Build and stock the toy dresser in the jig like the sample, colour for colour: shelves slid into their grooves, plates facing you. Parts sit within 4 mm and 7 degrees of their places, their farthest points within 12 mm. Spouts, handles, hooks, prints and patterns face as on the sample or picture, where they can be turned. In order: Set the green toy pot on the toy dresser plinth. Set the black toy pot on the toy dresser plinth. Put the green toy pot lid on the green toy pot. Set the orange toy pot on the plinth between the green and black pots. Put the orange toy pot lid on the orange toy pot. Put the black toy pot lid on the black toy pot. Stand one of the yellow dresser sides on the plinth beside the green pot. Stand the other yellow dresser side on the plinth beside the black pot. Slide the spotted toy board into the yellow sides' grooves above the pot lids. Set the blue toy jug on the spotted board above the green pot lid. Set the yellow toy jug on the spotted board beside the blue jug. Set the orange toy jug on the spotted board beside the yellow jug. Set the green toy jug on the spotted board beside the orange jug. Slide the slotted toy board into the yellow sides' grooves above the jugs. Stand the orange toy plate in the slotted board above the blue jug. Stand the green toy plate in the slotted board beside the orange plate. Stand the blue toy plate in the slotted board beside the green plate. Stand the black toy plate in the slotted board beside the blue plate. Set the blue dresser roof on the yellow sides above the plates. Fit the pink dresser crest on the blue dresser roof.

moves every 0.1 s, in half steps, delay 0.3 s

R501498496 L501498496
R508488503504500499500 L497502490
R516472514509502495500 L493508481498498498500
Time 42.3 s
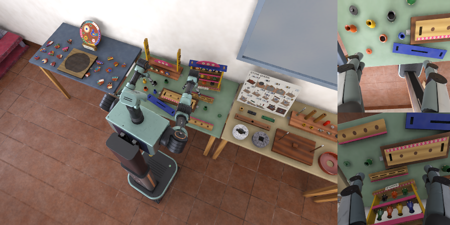C563 R537889493500600500416500554126t500425646i512574647m488574647e513829416 L442889521500600500584500446126t500575645i512426647m488426647e403855456

R525458522513502492500 L485518462496496497500
R529454526514502490500 L477530438495496495500
R534442531518502488500 L469540419495494495500
R541426538522504485500 L463546410493492495500
R547414541525504483500 L465546410491494495500
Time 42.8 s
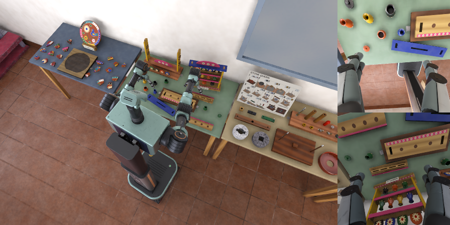C563 R541883497504600506416500554126t500425646i512574647m488574647e514828417 L440892515501600498585498448126t500575645i512426647m488426647e400857453

R549410541527504484500 L466542416491494493500
R545410539526502486500 L475532436495494495500
R543408535524502485500 L484520455496496497500
R544402533525504483500 L492510475
R542402528525504483500 L497502490498500500500
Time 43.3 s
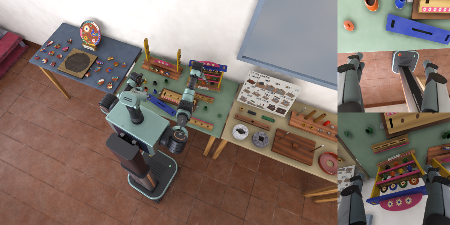C563 R551865508517595525418500557126t500425646i512574647m488574647e516823419 L431903495507599492588490453126t500575645i512426647m488426647e381862437

R537402524525504483500
R535400521525504483500 L500498498
R532400517524504485500
R533396513524504485500
R531394509525502483500
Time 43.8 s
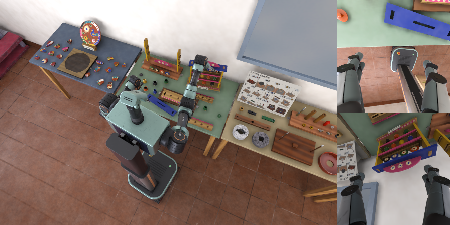C563 R564836519532583546420498559126t500425646i512574647m488574647e519817421 L429907489508599490588488455126t500575645i512426647m488426647e376861432

R529394506523502483500
R526396502522504485500
R524392499524504485500
R521394495524504485500
R519392493523504483500
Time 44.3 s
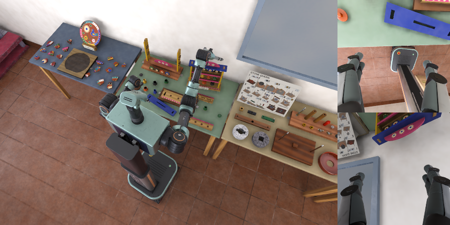C563 R572808523545565561421497561126t500425646i512574647m488574647e521812423 L429907489508599490588488455126t500575645i512426647m488426647e376861432

R518394488522504485500
R516390486524504485500
R513392482522504485500
R511390477523504483500
R510392473523504483500
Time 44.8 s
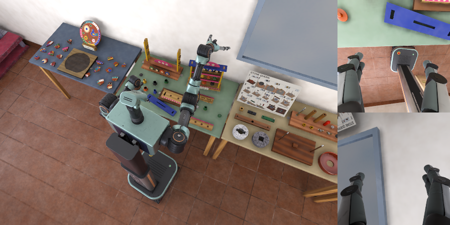C563 R578779522554544571423494563126t500425646i512574647m488574647e523806424 L429907489508599490588488455126t500575645i512426647m488426647e376861432

R508394471522504485500
R505392466524504485500
R503396464522504485500
R500398462522504485500
R498396457523504483500
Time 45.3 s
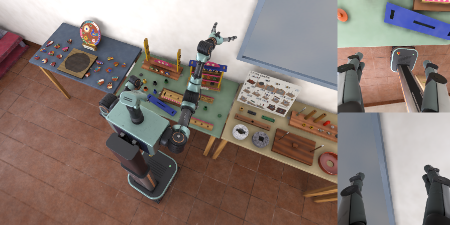C563 R581750516562520576424492564126t500425646i512574647m488574647e525800425 L429907489508599490588488455126t500575645i512426647m488426647e376861432

R497398453523504483500
R495400451522504485500
R491404448522504485500
R490404444522504485500
R488406442522504485500
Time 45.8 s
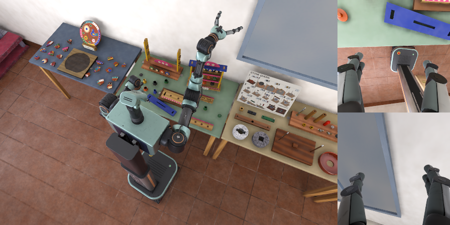C563 R580722506566495575425489565126t500425646i512574647m488574647e527794425 L429907489508599490588488455126t500575645i512426647m488426647e376861432

R487410439522504485500
R485410435522504485500
R482410431522506485500
R480414430522506485500
R478418428522504485500
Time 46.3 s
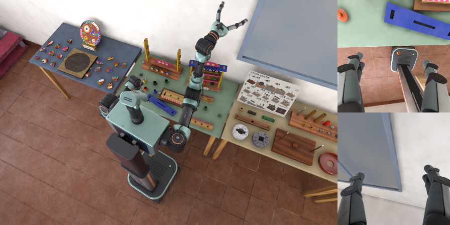C563 R577697492566472569425486565126t500425646i512574647m488574647e528788425 L429907489508599490588488455126t500575645i512426647m488426647e376861432

R477422424522504485500
R475424424522506485500
R473428421522506485500
R472428417522506485500
R470432415522506485500
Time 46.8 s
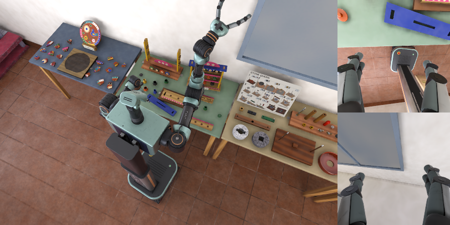C563 R571674473564450558426483566126t500425646i512574647m488574647e529782424 L429907489508599490588488455126t500575645i512426647m488426647e377861432

R468436415522504485500
R466442414522504485500
R465442410522506485500
R465446408522506485500
R461450405522506485500
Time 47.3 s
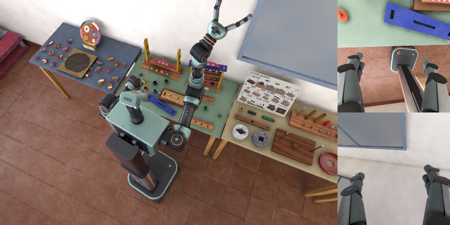C563 R563656451558431543427480565126t500425646i512574647m488574647e529776423 L429907489508599490588488455126t500575645i512426647m488426647e377861432

R461456405522506485500
R459458403522506485500
R457462403522506485500
R456466403522508485500
R462474414520506489500
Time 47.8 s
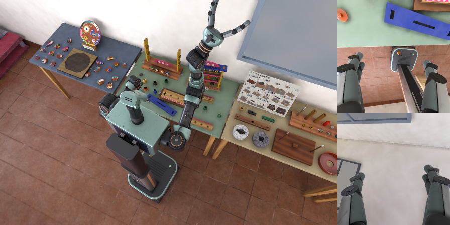C563 R553642427549417525427477565126t500425646i512574647m488574647e530770422 L429907489508599490588488455126t500575645i512426647m488426647e377861432

R470480431518504490500
R476486444513504492500
R477488448511504494500
R484492459509502495500
hold
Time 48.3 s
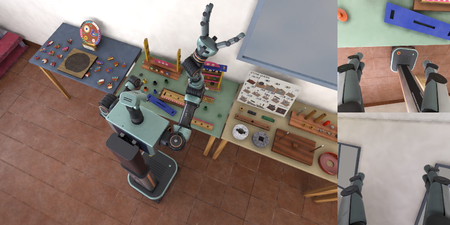C563 R543635406541409508428473564126t500425646i512574647m488574647e530764420 L429907489508599490588488455126t500575645i512426647m488426647e377862432

R499498494
hold
hold
hold
R499500494
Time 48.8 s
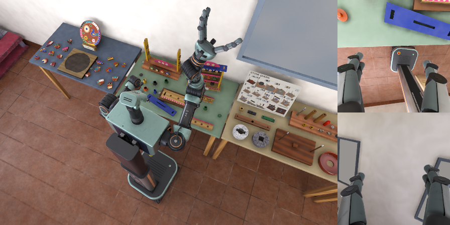C563 R540634399538407502428472564126t500425646i512574647m488574647e530763420 L429907489508599490588488455126t500575645i512426647m488426647e377862432

R499498490 L499496496
hold
hold
hold
R501498496 L500498498
R501490496e500494500 L500488498e502492500
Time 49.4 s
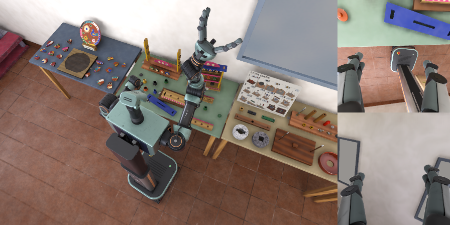C563 R539634399538407502428472563126t500425646i512574647m488574647e530762419 L429906489508599490588488455126t500575645i512426647m488426647e376861432

R501474494e500478500 L500474498e502476500
R499458494e500462500 L500458498e502462502
R499448494e500454498 L501448496e499456504
R499448494e500454498 L501446496e499456504
R499454494e502458500 L500452498e502458502
R501458496e500462500 L500456498e502458502
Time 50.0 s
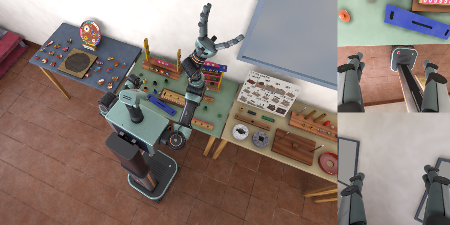C563 R540628399538407502428472564126t500425646i512574647m488574647e530757419 L429901489508599490588488455126t500575645i512426647m488426647e376857432

R500460498e502464502 L500460498e502460500
R501468496e499470504 L500468498e505460497
R501484496e501486506 L498482498e505474497
hold
hold
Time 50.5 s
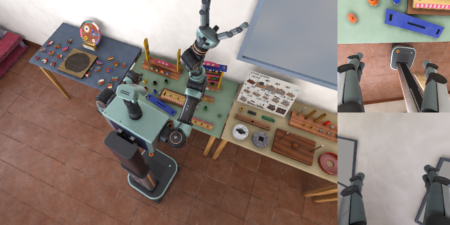C563 R539616399538407502428472564126t500425646i512574647m488574647e530745419 L429889489508599490588488455126t500575645i512426647m488426647e376845433

L500498498
hold
hold
B502500495
B506501486
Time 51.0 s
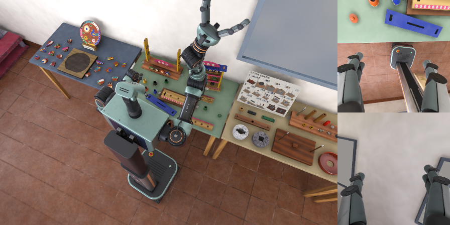C563 R540614399538407502428472564126t500425646i512574647m488574647e530743420 L429887488508599490588488455126t500575645i512426647m488426647e376842432

B512501476
R506500501 B517501466
B522501456
B526502446
B529502439
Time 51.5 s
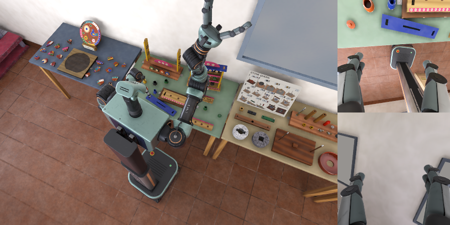C563 R541614396538407501430472566126t500425646i512574647m488574647e533743418 L434887491508599490587488451126t500575645i512426647m488426647e380842437

B533501432
B535501428
B537501423
B538501419
B539501418
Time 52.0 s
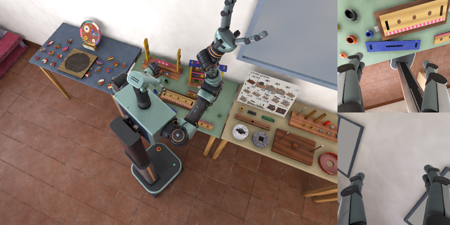C563 R554614389537407493445472579126t500425646i512574647m488574647e550743411 L468887502505599488575488435126t500575645i512426647m488426647e404842460

B539501418
B537501423
B535501427
B534502429
R491498491 B531502435
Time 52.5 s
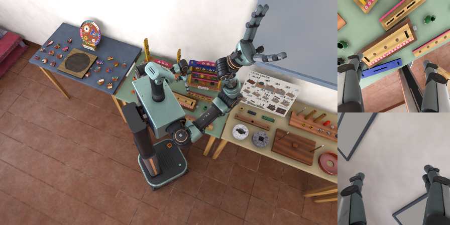C563 R569614370533407482474472592126t500425646i512574647m488574647e570743394 L524887505501599487550488414126t500575645i512426647m488426647e445842484

B527501442
B524501450
B519501460
B514501470
B509501480
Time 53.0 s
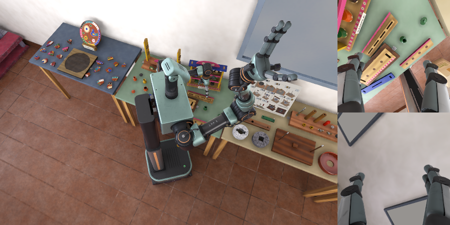C563 R575614353528407474497472596126t500425646i512574647m488574647e582743375 L564887495498599487528488405126t500575645i512426647m488426647e484842494

B504501491
hold
hold
hold
hold
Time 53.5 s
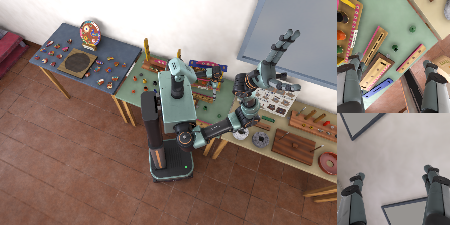C563 R576614346525407472505472596126t500425646i512574647m488574647e586742367 L577887489497599488520489403126t500575645i512426647m488426647e500842495

hold
hold
hold
hold
hold
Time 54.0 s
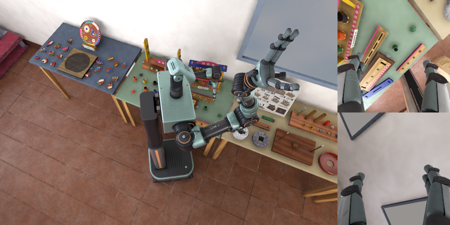C563 R576614347525407472505472596126t500425646i512574647m488574647e586743367 L577887489497599488520488403126t500575645i512426647m488426647e500842495

L487502504500498500500t500497500i500503500m500503500
L478510511502494500500t500489500i500511500m500511500
L458520522502490502500t500488500i500512500m500512500
L441530532502486502500t500489500i500511500m500511500
L426538540504482503500t500492500i500511500m500511500
